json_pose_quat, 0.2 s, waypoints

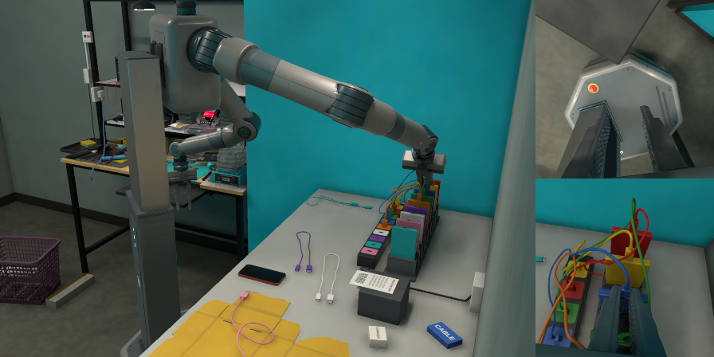R 742 -419 998, 48 40 -78, 64 -77 0, 12. L 85 328 736, -4 -23 -97, 99 -16 0, 40. Base. Camera -393 -1644 1605, 38 86 -35, 91 -41 0
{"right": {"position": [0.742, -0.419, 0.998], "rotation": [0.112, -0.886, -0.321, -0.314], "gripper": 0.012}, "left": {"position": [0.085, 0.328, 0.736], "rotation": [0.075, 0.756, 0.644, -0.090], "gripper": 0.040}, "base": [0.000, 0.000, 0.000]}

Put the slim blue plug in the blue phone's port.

{"right": {"position": [0.741, -0.419, 0.997], "rotation": [0.113, -0.888, -0.322, -0.307], "gripper": 0.025}, "left": {"position": [0.085, 0.329, 0.736], "rotation": [0.078, 0.759, 0.640, -0.088]}}
